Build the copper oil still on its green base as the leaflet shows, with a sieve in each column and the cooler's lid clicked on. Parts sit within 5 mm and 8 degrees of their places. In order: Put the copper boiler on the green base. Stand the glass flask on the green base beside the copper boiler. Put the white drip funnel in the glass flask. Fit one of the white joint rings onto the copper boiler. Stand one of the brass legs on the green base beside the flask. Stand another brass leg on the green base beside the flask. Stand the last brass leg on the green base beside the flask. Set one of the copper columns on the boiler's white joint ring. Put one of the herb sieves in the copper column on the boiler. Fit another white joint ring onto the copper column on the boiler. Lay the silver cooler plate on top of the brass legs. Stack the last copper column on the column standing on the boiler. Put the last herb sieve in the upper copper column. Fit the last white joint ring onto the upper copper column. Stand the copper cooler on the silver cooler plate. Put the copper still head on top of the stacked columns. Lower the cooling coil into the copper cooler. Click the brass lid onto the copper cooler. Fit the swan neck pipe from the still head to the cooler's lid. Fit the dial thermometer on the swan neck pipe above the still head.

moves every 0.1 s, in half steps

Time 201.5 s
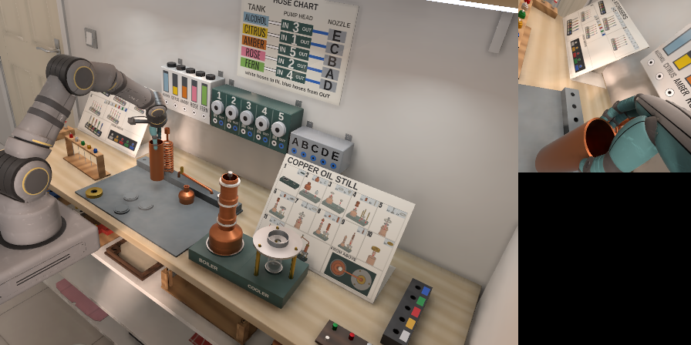C529 R422655572500600500489500599046t513510605i520568606m505568605e392573487

R612402425500536500500
R624396415500540500500
R625390410499540501500e491468452
R622380410500540500500
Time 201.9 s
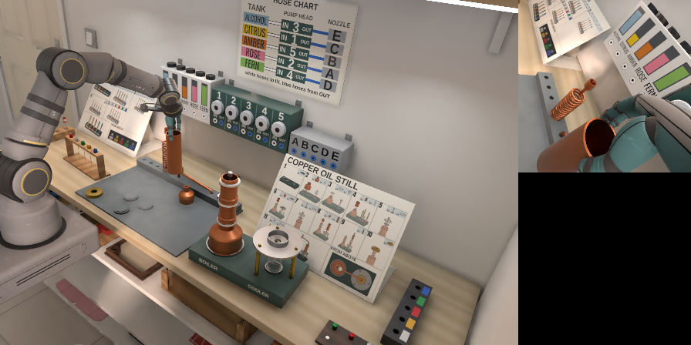C529 R438641561500600501507499600046t513510605i520568606m505568605e392567479

R616372411500538500500
R612368410500538500500
R609368410500538500500
R608370408500538500500
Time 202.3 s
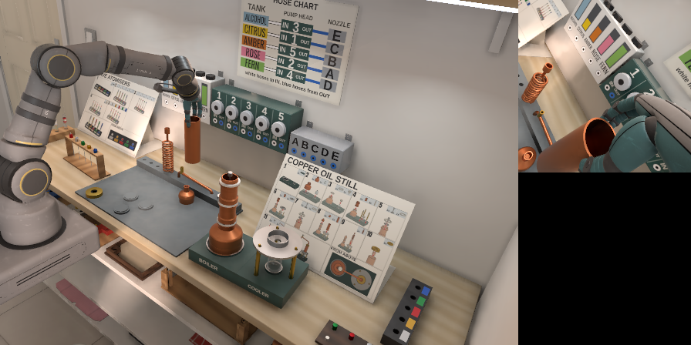C529 R458618546500600501530499595046t513510605i520568606m505568605e391563473

R608372406499540499500
R609378398499540499500
R611386393497542500500
R615398385500544500500
